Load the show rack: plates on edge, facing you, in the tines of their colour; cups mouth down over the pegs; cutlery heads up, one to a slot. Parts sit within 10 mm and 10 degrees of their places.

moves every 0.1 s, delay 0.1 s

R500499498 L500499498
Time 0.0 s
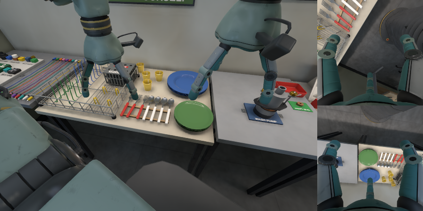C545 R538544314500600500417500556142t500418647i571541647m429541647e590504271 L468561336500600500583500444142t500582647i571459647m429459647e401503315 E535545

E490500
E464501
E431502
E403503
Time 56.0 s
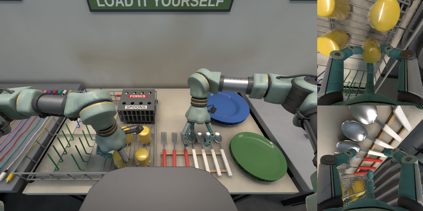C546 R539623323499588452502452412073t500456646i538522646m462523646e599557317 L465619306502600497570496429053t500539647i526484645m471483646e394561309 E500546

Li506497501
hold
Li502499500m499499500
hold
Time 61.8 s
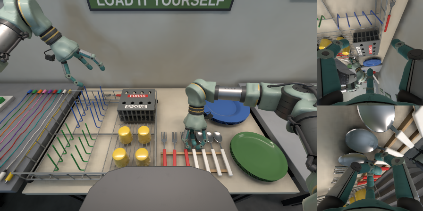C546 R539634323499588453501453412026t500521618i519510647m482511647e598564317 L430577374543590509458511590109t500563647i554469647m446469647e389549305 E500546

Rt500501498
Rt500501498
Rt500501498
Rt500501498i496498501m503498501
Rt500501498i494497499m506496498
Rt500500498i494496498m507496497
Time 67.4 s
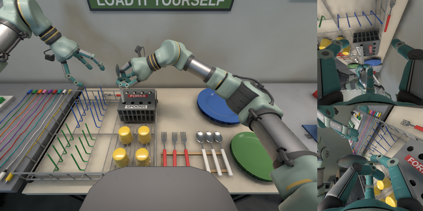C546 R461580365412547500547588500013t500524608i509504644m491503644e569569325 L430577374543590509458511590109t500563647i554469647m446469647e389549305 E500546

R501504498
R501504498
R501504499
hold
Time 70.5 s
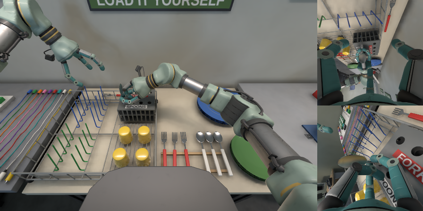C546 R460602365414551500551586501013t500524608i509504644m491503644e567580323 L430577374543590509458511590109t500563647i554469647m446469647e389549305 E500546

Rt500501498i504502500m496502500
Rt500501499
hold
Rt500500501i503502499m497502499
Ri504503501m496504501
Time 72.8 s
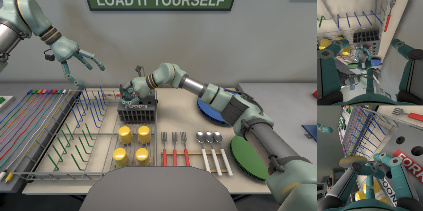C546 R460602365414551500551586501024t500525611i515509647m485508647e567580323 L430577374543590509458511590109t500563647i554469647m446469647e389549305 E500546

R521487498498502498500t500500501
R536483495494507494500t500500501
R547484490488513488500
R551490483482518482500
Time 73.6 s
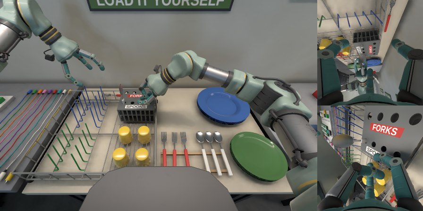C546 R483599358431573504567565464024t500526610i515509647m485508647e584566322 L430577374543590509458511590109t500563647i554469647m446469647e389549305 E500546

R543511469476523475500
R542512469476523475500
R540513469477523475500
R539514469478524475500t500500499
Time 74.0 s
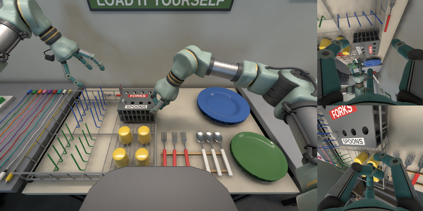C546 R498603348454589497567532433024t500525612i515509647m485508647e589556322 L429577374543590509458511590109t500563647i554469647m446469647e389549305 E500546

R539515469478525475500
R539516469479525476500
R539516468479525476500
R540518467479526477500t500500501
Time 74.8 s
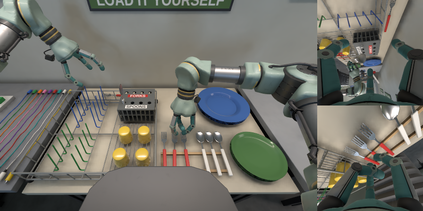C546 R524616328494594465519467408024t500526611i515509647m485508647e592552321 L430577374543590509458511590109t500563647i554469647m446469647e389549305 E500546

R518520485490512489500
Rt500500501
Rt500500501
hold
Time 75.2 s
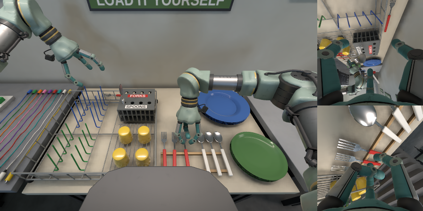C546 R530622323500589455501455411024t500526611i515509647m485508647e593556320 L430577374543590509458511590109t500563647i554469647m446469647e389549305 E500546

hold
Rt500500499
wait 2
Rt500500501
Rt500500501
hold
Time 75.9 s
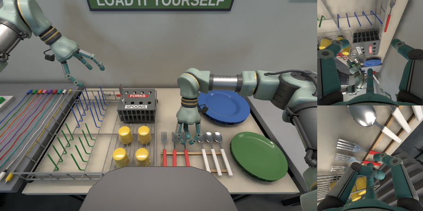C546 R530622323501589455501455411024t500526611i515509647m485508647e593556320 L430577374543590509458511590109t500563647i554469647m446469647e389549305 E500546

hold
Rt500500499
hold
R500499499
Rt500500501
Rt500500501
hold
R501501499
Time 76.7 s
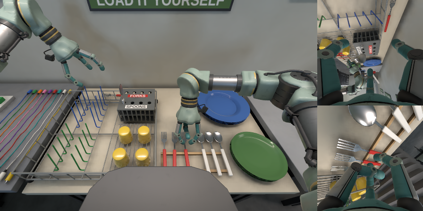C546 R530622323501589455501455411024t500526611i515509647m485508647e593556320 L430577374543590509458511590109t500563647i554469647m446469647e389549305 E500546

R501509498499499500500t500500499
R501519497
R501526497
R501528497499500500500t500500501
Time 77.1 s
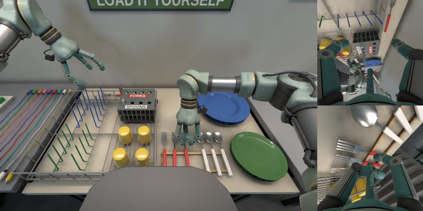C546 R530625322501589454502454411024t500526611i515509647m485508647e592558321 L430577374543590509458511590109t500563647i554469647m446469647e389549305 E500546

R501523498
R501517499
R500509499
R500504499t500500499
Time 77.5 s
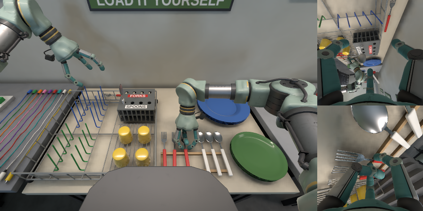C546 R530633322501588453502453412024t500526612i515509647m485508647e591563320 L430577374543590509458511590109t500563647i554469647m446469647e389549305 E500546

hold
hold
hold
Ri496498500m504498500
Ri493496497m507496497
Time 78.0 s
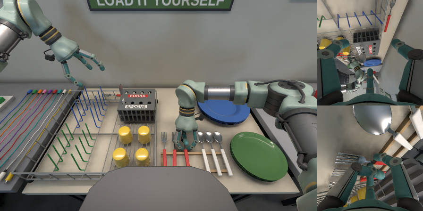C546 R530634322501588453502453412024t500526611i515509647m485508647e591564320 L430577374543590509458511590109t500563647i554469647m446469647e389549305 E500546

Ri492496496m508496496
Ri492496496m508496496
Rt500500499i493496496m507496496
Ri493497496m508497496
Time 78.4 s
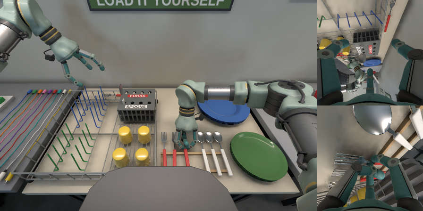C546 R530634322501588453502453412015t500526611i510505645m491504644e591564320 L430577374543590509458511590109t500563647i554469647m446469647e389549305 E500546

Ri493498496
Rt500499500i493499497m507499497
Rm507500497
Rt500499499
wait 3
R501494499501499501500
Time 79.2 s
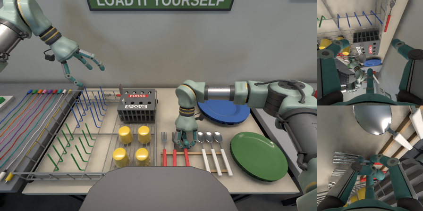C546 R530634322501588453502453412013t500525609i510503644m492503644e591564320 L430577374543590509458511590109t500563647i554469647m446469647e389549305 E500546

R501487501502498502500
R500473504506495504500
R499459507509492506500
R497444513514487508500
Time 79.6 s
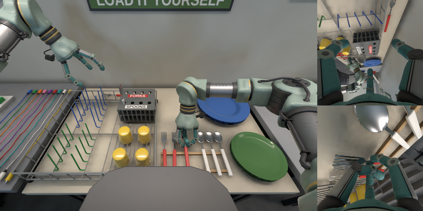C546 R530630323500590456506456410013t500524609i510503644m492503644e592561320 L430577374543590509458511590109t500563647i554469647m446469647e389549305 E500546

R494434519519482510500
R489429525524477512500
R484429529527473513500
R478433533528471513500
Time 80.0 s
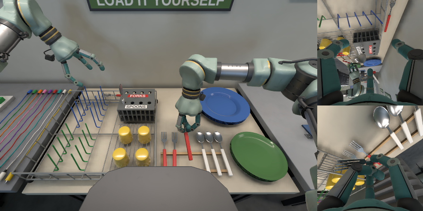C546 R527610330496597476528478407013t500525609i510503644m492503644e595548319 L430577374543590509458511590109t500563647i554469647m446469647e389549305 E500546

R472437535528469513500
R466444538527468514500
R461450540526468516500
R455458542523469520500
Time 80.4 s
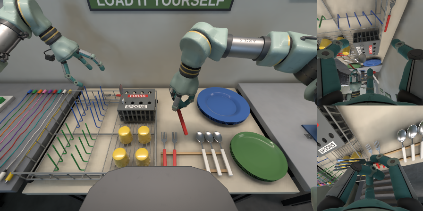C546 R517590343484599503560512421013t500525609i510503644m492503644e594535318 L430577374543590509458511590109t500563647i554469647m446469647e389549305 E500546

R451464543520469524500
R446471545517470527500
R442477547515471530500
R438483547514473532500
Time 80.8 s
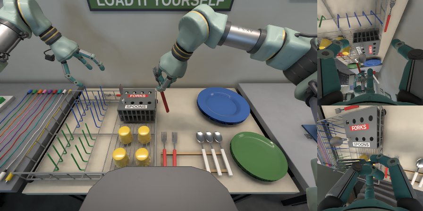C546 R500579357456589514575544451013t500524609i510503644m492503644e590536320 L430577374543590509458511590109t500563647i554469647m446469647e389549305 E500546

R436489548513475533500
R436495546513478531500
R437501544512480529500
R443507538512483524500
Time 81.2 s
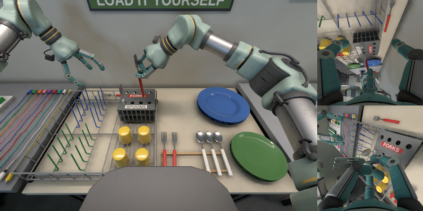C546 R478575373426567507564574479013t500524609i510503644m492503644e578550325 L430577374543590509458511590109t500563647i554469647m446469647e389549305 E500546

R452510531511487519500
R465510522508491514500
R477508513506494509500
R488504506
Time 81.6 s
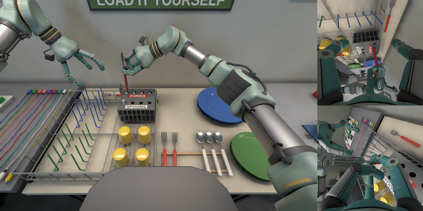C546 R463577383413549501549587496013t500524609i510503644m492503644e559560327 L430577374543590509458511590109t500563647i554469647m446469647e389549304 E500546

hold
hold
hold
hold
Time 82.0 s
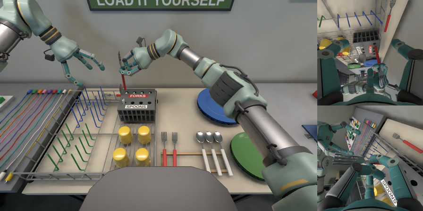C546 R460578384412547501547588499013t500524609i510503644m492503644e554561327 L430577374543590509458511590109t500563647i554469647m446469647e389549305 E500546

hold
hold
R502498497
hold
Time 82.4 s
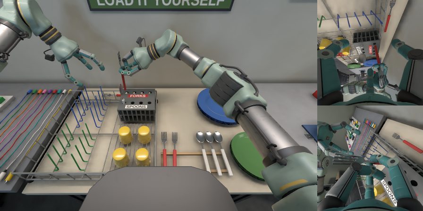C546 R460578384412547501547588499013t500524609i510503644m492503644e554561327 L430577374543590509458511590109t500563647i554469647m446469647e389549305 E500546

R502498497
hold
hold
R502501498
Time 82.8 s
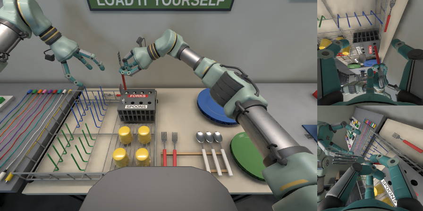C546 R461578384412547501547588499013t500524609i510503644m492503644e555561327 L430577374543590509458511590109t500563647i554469647m446469647e389549305 E500546

R503504498
R504507498
R504508498
R503507498
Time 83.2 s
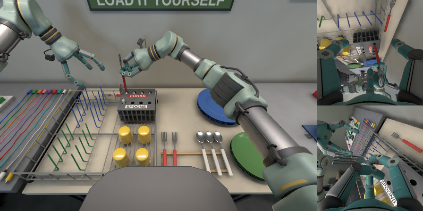C546 R461580384412547501547588499013t500524609i510503644m492503644e555562327 L430577374543590509458511590109t500563647i554469647m446469647e389549305 E500546

R502506498
R501505498
R501505498
R501504498
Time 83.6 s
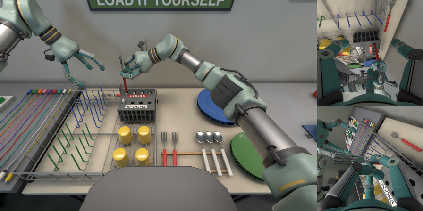C546 R461582384412547501547588499013t500524609i510503644m492503644e555564327 L430577374543590509458511590109t500563647i554469647m446469647e389549305 E500546

R501504498
hold
hold
hold
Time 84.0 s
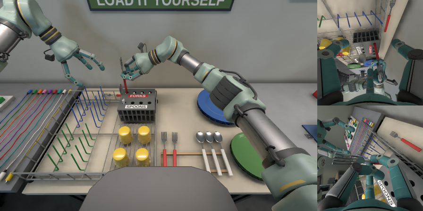C546 R461584384412547501547588499013t500524609i510503644m492503644e555565327 L430577374543590509458511590109t500563647i554469647m446469647e389549305 E500546

hold
R501506497
R500515497
R499527497501500498500
R498534496502500497500
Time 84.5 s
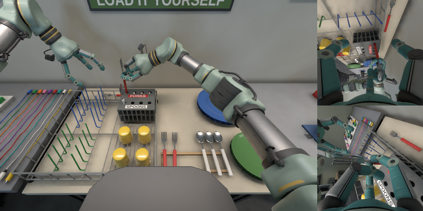C546 R461586384412547501547588499013t500524609i510503644m492503644e555566327 L430577374543590509458511590109t500563647i554469647m446469647e389549305 E500546

R498537496
R499535497
R501528498
R501519498
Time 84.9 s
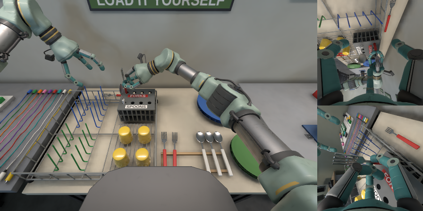C546 R460598383413549501549587500013t500524609i510503644m492503644e554572325 L430577374543590509458511590109t500563647i554469647m446469647e389549305 E500546

R502510498
hold
hold
hold
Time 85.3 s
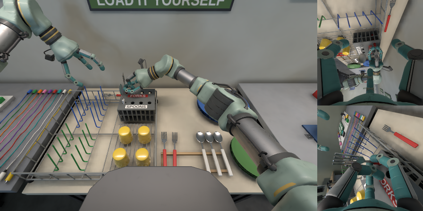C546 R460603384413549502549587500013t500525609i510503644m492503644e553575325 L430577374543590509458511590109t500563647i554469647m446469647e389549305 E500546

hold
Rt500501499i504502500m496502500
Rt500500498
hold
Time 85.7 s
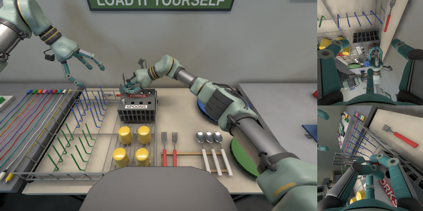C546 R460603384413549502549587500014t500525609i510504644m491503644e553575325 L430577374543590509458511590109t500563647i554469647m446469647e389549305 E500546

Ri503502500m497502500
Rt500500498i504504500m496503500
Ri505505502m494505502
Rt500500499
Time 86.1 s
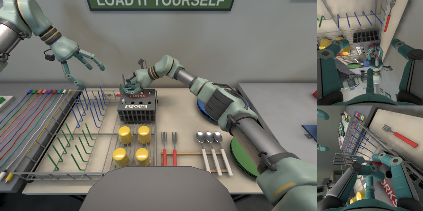C546 R460603384413549502549587500021t500524606i515507644m487506644e553575325 L430577374543590509458511590109t500563647i554469647m446469647e389549305 E500546

Rt500500501m497503502
hold
Rt500500502i500500501m499501501
Rt500501503
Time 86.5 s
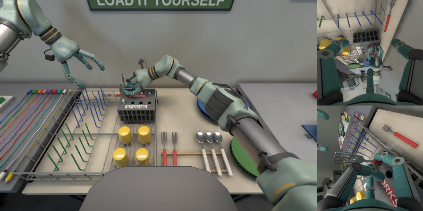C546 R460603384413549502549587500028t500525606i518510646m482510646e553575325 L430577374543590509458511590109t500563647i554469647m446469647e389549305 E500546

hold
Rt500500503
hold
Rt500500502
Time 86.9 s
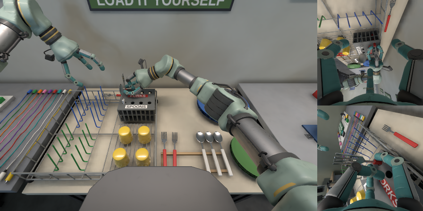C546 R460603384413549502549587500029t500525609i518510647m482511646e553575325 L430577374543590509458511590109t500563647i554469647m446469647e389549305 E500546

Lt500501500i501499500m498499500
Rt500500499 Lt500506501i505497501m494497501
Lt500511501i511494501m489493501
Lt500515500i514492500m487492500
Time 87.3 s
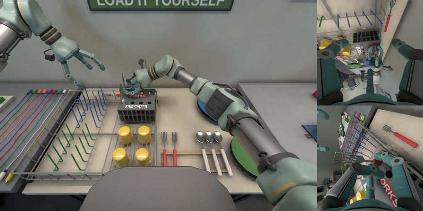C546 R460603384413549502549587500029t500525611i518510647m482511646e553575325 L430577374543590509458511590114t500566647i556468647m444468647e389549305 E500546

Rt500500501 Lt500510500i511494499m490494499
Lt500507499
hold
hold
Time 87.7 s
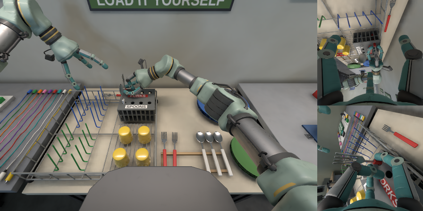C546 R460603384413549502549587500029t500525611i518510647m482511646e553575325 L430577374543590509458511590142t500580647i570460647m430459647e389549305 E500546

Rt500500499
hold
hold
R521491494t500500501 Lt500491500i492504500m507504500
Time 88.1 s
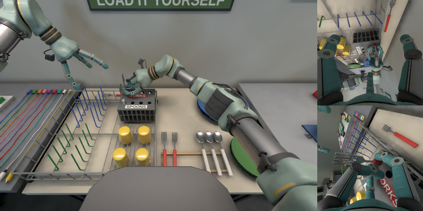C546 R460603384413549502549587500029t500525610i518510647m482511646e553575325 L430577374543590509458511590142t500582647i571459646m430459647e389549305 E500546

R543484489499501499500 Lt500488500i489506500m510506500
R566481482495505495500 Lt500489500i490506500m509506500
R576482473490510491500 Lt500492500i491506500m509505500
R580486467486515485500t500500499e580481486 Lt500494500i490506500m509505500
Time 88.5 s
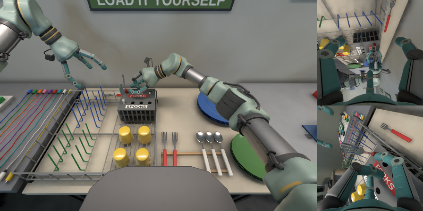C546 R471600381414551502551586498029t500525611i518510647m482511646e566574324 L430577374543590509458511590124t500571647i560465647m439465647e389549305 E500546

R581488464482518481500 Lt500495500i490505500m509505500e505504505
R581489464479519477500 Lt500494500i490505500m509505500
R581490464477520475500t500500501 Lt500493500i490506500m509505500
R581490465477522473500t500500501 L501499499t500492500i490506500m510505500
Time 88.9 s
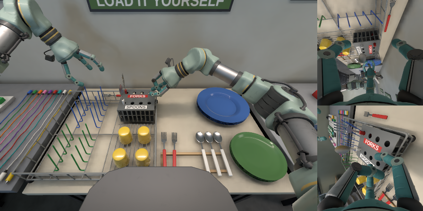C546 R496597372426567507563573474029t500525610i518510647m482511646e591567320 L429577374543590509458511590102t500563647i549472647m450471647e389550305 E500546

R581490465476523471500 Lt500492499i490506496m510506499
R581490465477525471500 Lt500492500i490506492m510506495
R581490465477527471500t500500499 Lt500492499i489506487m510506490
R581490465478529472500 Lt500491499i490506489m511506487
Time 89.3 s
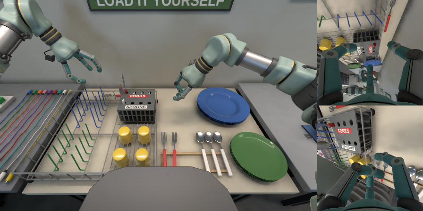C546 R523595361450587503570542442029t500525611i518510647m482511646e605552314 L430577374543590509458511590075t500553647i535480643m462478645e389550305 E500546

R581490465479531474500 Lt500488494i490506494m510506491
R581490466479532476500t500500501 Lt500488490i492505498m510506495
R581490466480532478500 Lt500488488i495503500
R581491466480532479500 Lt500489492i497502500
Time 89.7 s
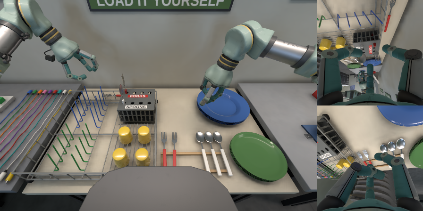C546 R550592350477597493553507416029t500525611i518510647m482511646e615541306 L430577374543590509458511590046t500538641i523487633m475486633e389550305 E500546

R581491465481531480500 Lt500492496
R581492465481529480500t500500499 Lt500494499
R577493467481526481500 Lt500495500
R556494476486518487500 Lt500505502i497502499m503502499
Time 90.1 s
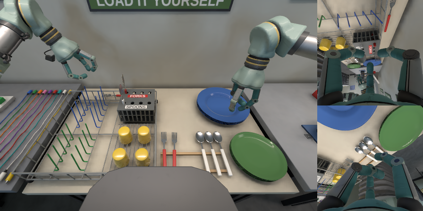C546 R576590339494597477520479404029t500525611i518510647m482511646e624535296 L430577374543590509458511590033t500526633i520489633m479488632e389550305 E500546

Rt500500501 Lt500498500i500499500m501500500
R512497494496504497500t500500501 Li500499500
R503498498
hold
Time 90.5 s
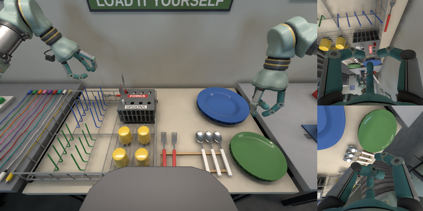C546 R591589333500594466502466406029t500525611i518510647m482511646e627533291 L429577375543590509458511590030t500525633i519489632m481489632e389550305 E500546

R500498499500500499500t500500499
hold
hold
hold
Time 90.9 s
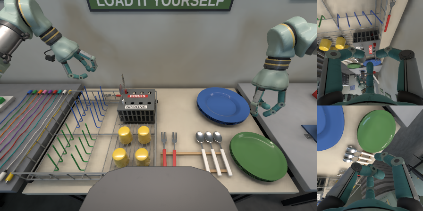C546 R591589333501594466501466406029t500526611i518510647m482511646e627532292 L430577374543590509458511590030t500523633i519488633m481488632e389550305 E500546

R499499499t500500501
R498499500 L499499499
hold
R499499500t500500499
hold
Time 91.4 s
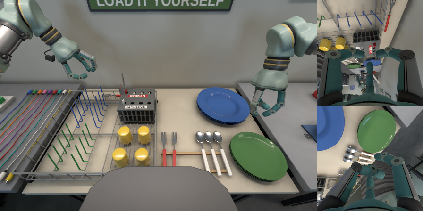C546 R591589333501594466501466406029t500525612i518510647m482511646e626532292 L429577375543590509458511590030t500523633i519488633m481488632e389550305 E500546

L500498498
Rt500500501
Rt500500501
B499501497
B497503489
